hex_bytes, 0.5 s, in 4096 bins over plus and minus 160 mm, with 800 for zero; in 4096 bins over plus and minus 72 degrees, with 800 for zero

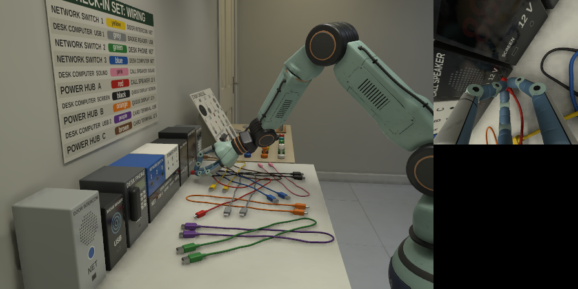R -66 342 1126, -83 53 15, 52 85 -10, 4, tips 0 -6 144, 12 4 146, -12 4 146. Base. Camera 381, 0 22 98, 100 1 0

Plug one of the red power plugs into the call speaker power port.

7D67FC8678007FA7FCFFF8007F280E80080080080080F800800800800
